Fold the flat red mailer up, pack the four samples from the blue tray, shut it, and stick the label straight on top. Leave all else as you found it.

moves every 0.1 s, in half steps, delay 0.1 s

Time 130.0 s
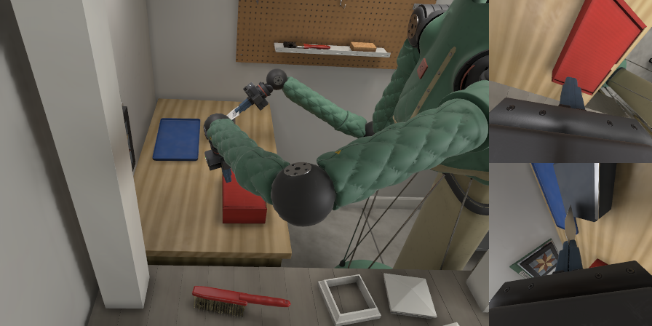C538 R505707600425561474563578502000e661724597 L500710494517598505593483531000e538616380

R515500393501498504500
R513500389499498506500
R513498391
R515496389499498504500
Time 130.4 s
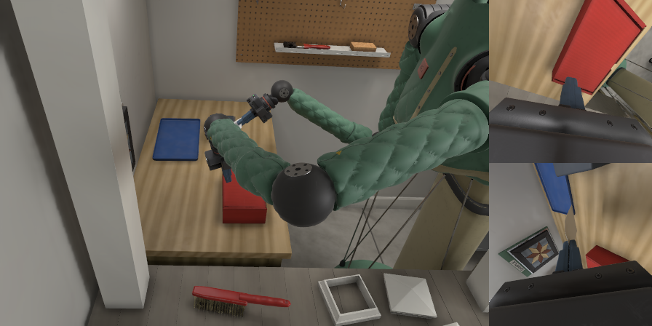C538 R508707576423559473560580503000e665727582 L500710494516598506593483531000e538616380

R515498391499498504500
R514498395499500504500
R515498393499500504500
R515498393499500504500
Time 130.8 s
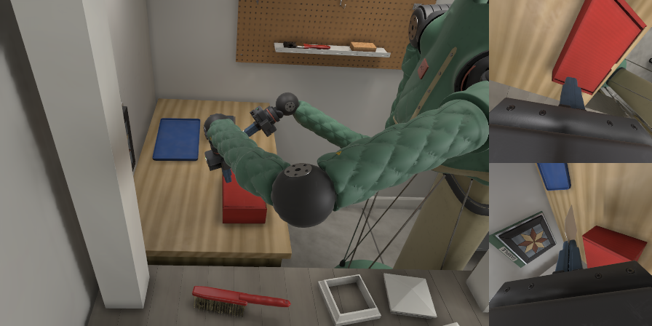C538 R510707553422556473558581503000e668729565 L500710494516598506593483531000e538616380

R515500391499498506500
R515498393e513494427
R515498393499500504500e509494435
R516498395499500504500e505498472
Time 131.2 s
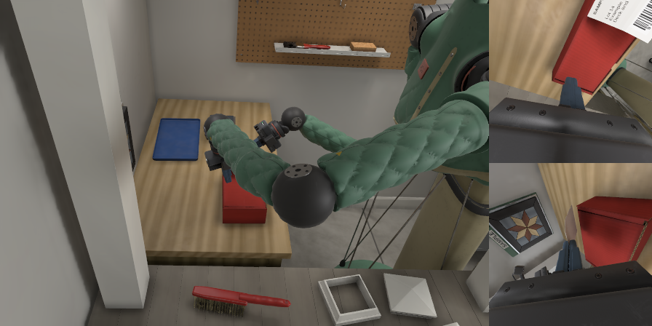C538 R513707529420554472555583503000e673728548 L500710494516598506593483531000e538616380

R515500403499498504500e501498480
R510498441e497498481
R503498480e492500490
R502498500e490502500
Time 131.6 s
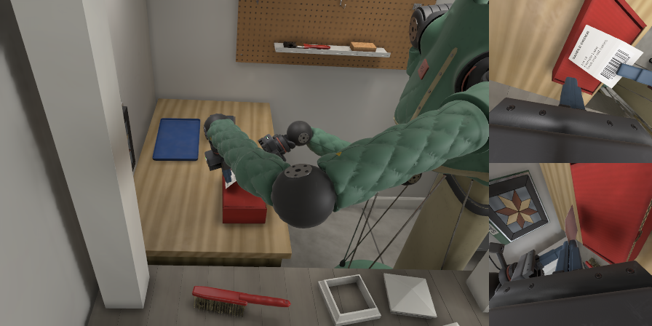C538 R515708509419552472553585503000e676727541 L500710494516598506594483531000e538616380

Re489500502
hold
hold
R502498502
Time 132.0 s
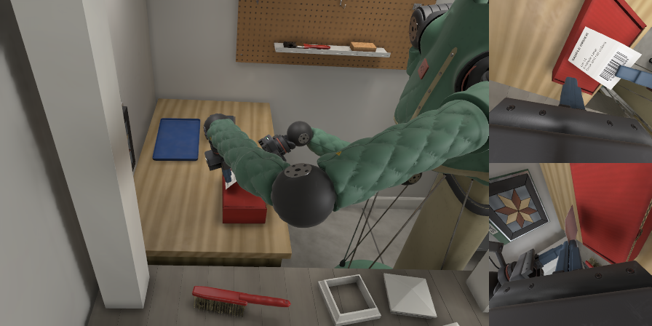C538 R515708509419552472553585503000e676727541 L500710494516598506593483531000e538616380

R501498504
hold
hold
hold
R521526506e514504539 L506516525
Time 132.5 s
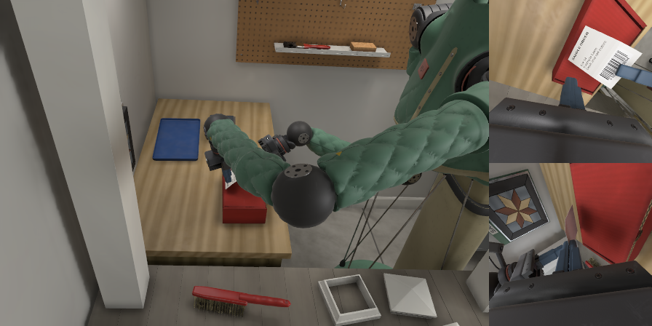C538 R515708510419552472553585503000e676727541 L500710494516598506593483531000e538616380

R539554509e539504556 L509536550
R541564511500498500500e546500540 L513546563
R529554507e533496518 L510540559500502502500
R520546501e521496510 L508524536
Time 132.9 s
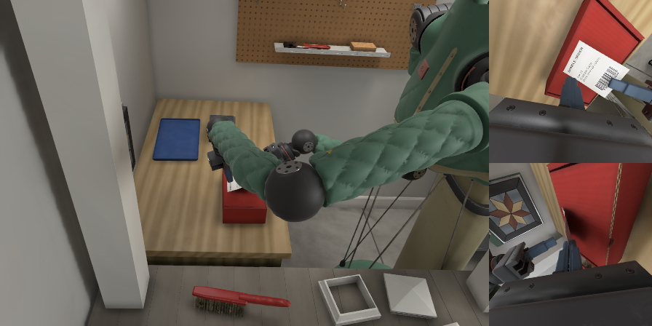C538 R522718511420552471553585503000e684727549 L502717504517598505594483531000e535621388

R512536500e511500506 L504508511
R506518499e499502504
hold
R502498500
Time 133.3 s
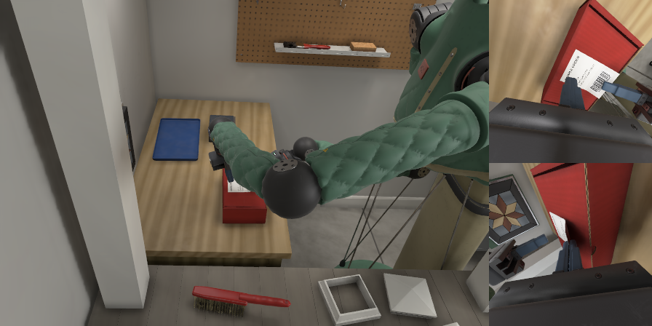C538 R523725511420552471553585503000e689726551 L502720506516599505594483530000e534623392

hold
hold
hold
L501496504
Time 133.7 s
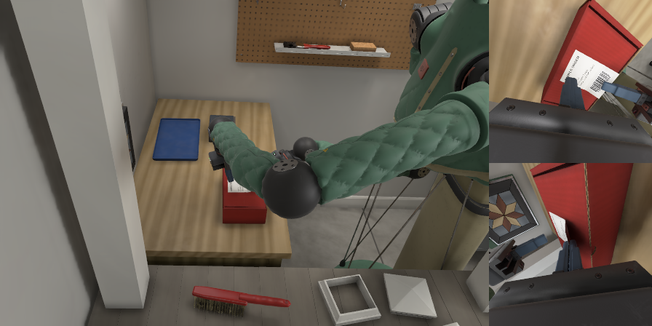C538 R523725511420552471553584503000e688726551 L502720506516599505594483530000e534623392

hold
L503496505
hold
L502498502
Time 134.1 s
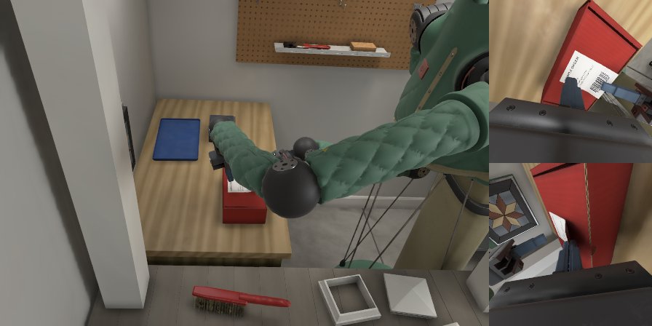C538 R523725511420552471553584503000e688726551 L502720507516599505594483530000e534623392

hold
L507510507
L513534517
L517548519
L512540512
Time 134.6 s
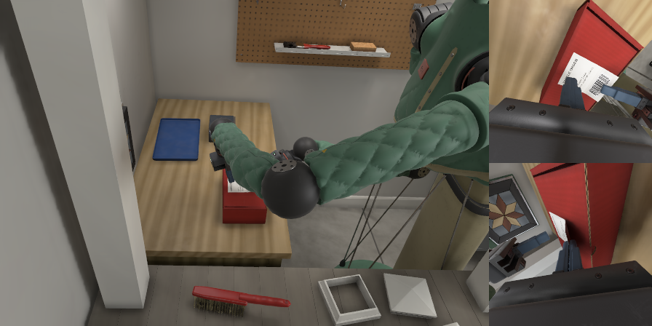C538 R523725511420552471553584503000e688726551 L503723508516599506594483530000e534625394

R502496502500500502512 L506520503
R502492502 L504506501
R513484504
R534470514
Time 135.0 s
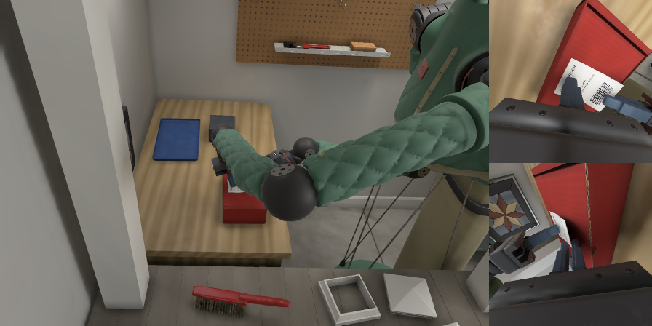C538 R523725511419551471553585503012e689726551 L505729509516599506594483530000e535629395

R555462532500500500540
R569464557500500500540
R572468576500500500537e557486567
R573472582e559482579
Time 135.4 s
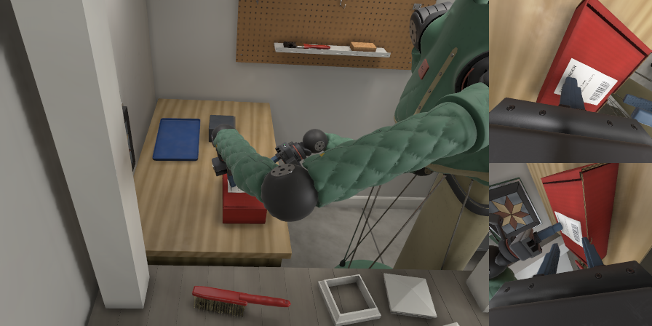C538 R534718517419552471553585503053e698724555 L505729509516599506594483530000e535629396

R558478565e546484563 L506496501
R533488534e521492532 L510484502e496492501
Re497500508 L524480500e498490498
L549488500e504500490
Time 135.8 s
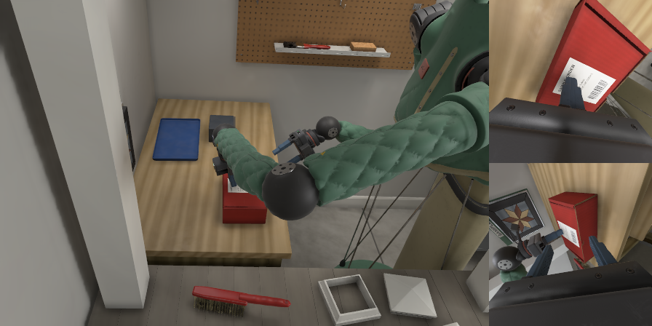C538 R545714530419552471553585504070e709720568 L505728510516599505594483530000e534628395

L555506501e505510495
R502496500 L534516502
L514508502
L510488502
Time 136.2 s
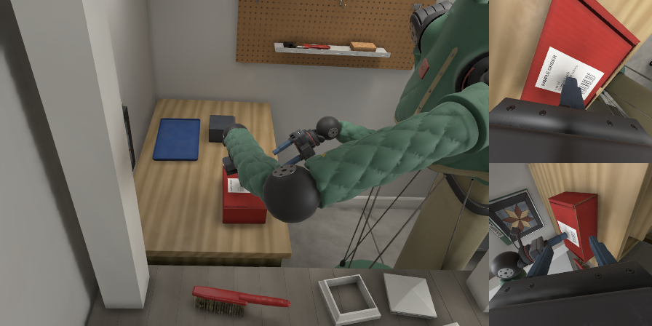C538 R545714530419552471553585504070e709720568 L514728510516599506594483530000e535628393

L524478502
L550490503
L556506504
L534516502
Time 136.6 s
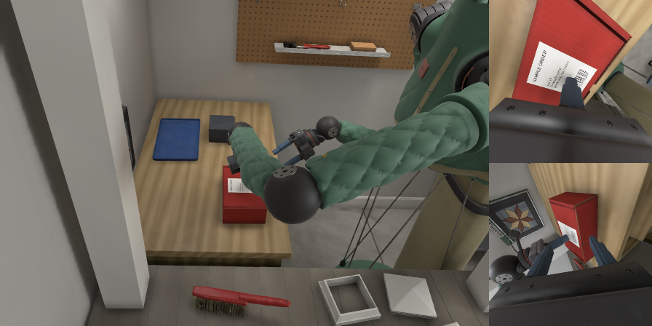C538 R545714530419552471553585503070e709720568 L519727510516599505594483530000e536628392

L512518500
Le499506508
hold
hold
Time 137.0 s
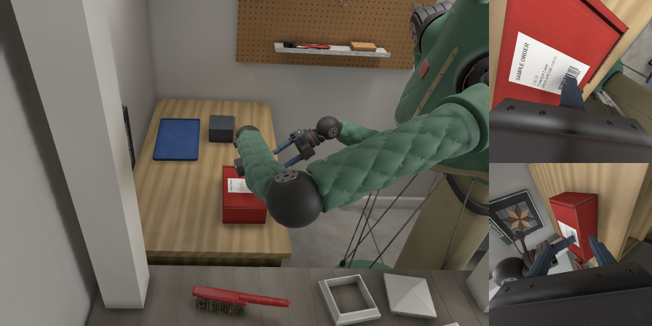C538 R545714530419552471553585504070e709720568 L524729510516599505594483530000e536630392

R515480531 L503460492500500500540
R528460562 L505422481500500500540e499456473
R534450573 L508414453500500500540
R533454567 L515432427500500500540
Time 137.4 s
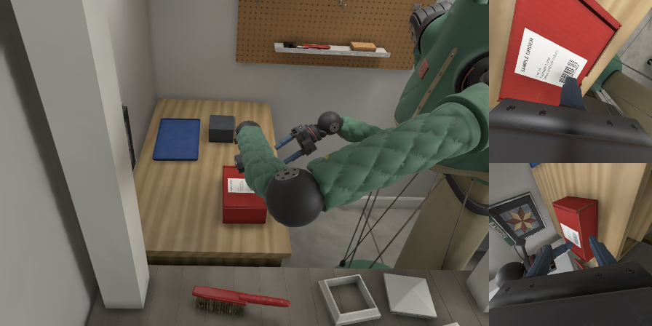C538 R548710537419552471553585504070e711719574 L524721508516599505594483530001e536625389

R521470542 L514440411500500500540
R506488511 L513448417500500498529
L507468448e520474457
L501488482e504488490
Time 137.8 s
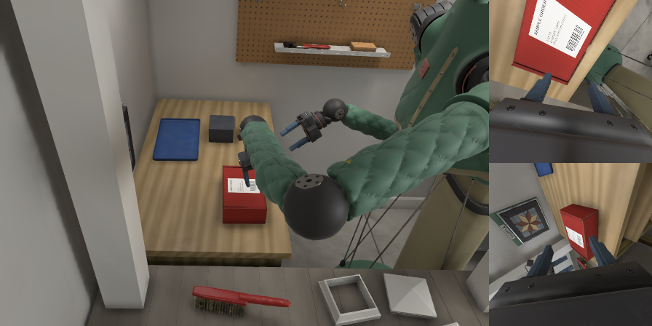C538 R552703546419551471553585503070e714717583 L527708492516599506594483530070e543617371

hold
hold
R504498503 L504496503
hold
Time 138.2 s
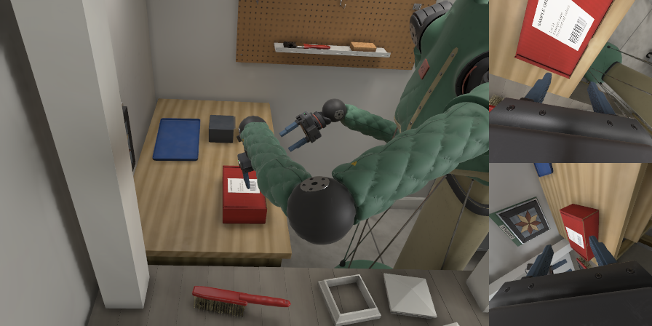C538 R552704546419552471553585504070e714717582 L526707489517598506594482530070e544615370

R504498499 L504496499
R504498499 L504496499
hold
hold
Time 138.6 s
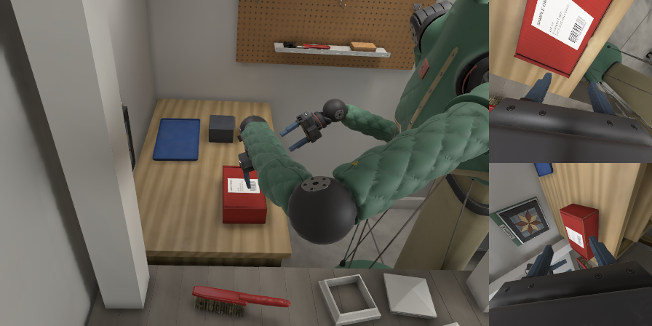C538 R552704545419552471553585504070e714717582 L527707489517598506594482530070e544615369

hold
hold
hold
hold
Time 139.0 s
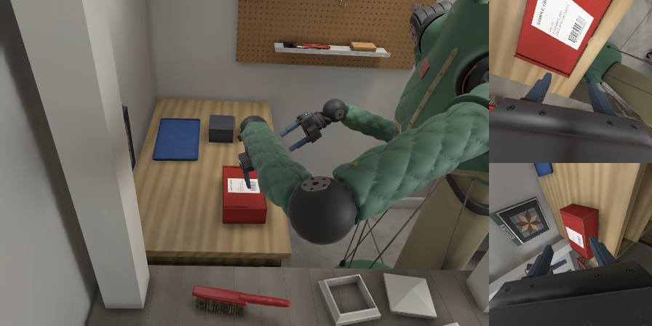C538 R552704545419552471553585504070e714717582 L527707489517598506594482530070e544615369

hold
hold
hold
hold
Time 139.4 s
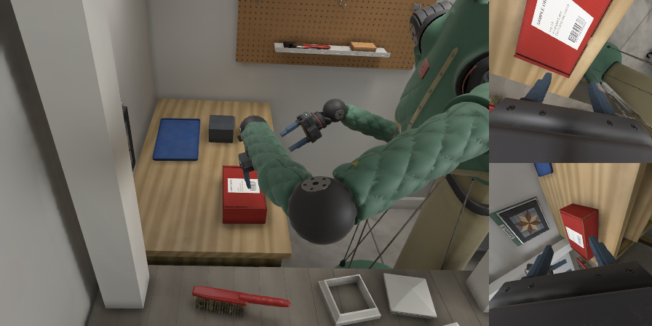C538 R552704545419552471553585504070e714717582 L527707489517598506594482530070e544615369

done
